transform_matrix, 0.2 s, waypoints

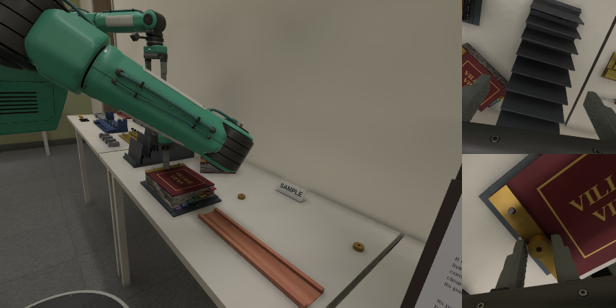R 444 -36 72, 0 0 -100, -52 -85 0, 29. L 543 198 363, 0 0 -100, 0 100 0, 110. Base. Camera 7 -773 395, 69 66 -31, 70 -71 6
right matrix: 0.854 -0.520 0.003 0.444 -0.520 -0.854 -0.004 -0.036 0.004 0.002 -1.000 0.072; gripper: 0.029
left matrix: -1.000 0.000 -0.002 0.543 0.000 1.000 0.000 0.198 0.002 0.000 -1.000 0.363; gripper: 0.110
base: 0.000 0.000 0.000

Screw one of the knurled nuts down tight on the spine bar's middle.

right matrix: 0.996 -0.093 0.003 0.444 -0.093 -0.996 -0.003 -0.036 0.003 0.002 -1.000 0.072
left matrix: -1.000 0.000 -0.003 0.543 0.000 1.000 0.001 0.199 0.003 0.001 -1.000 0.363
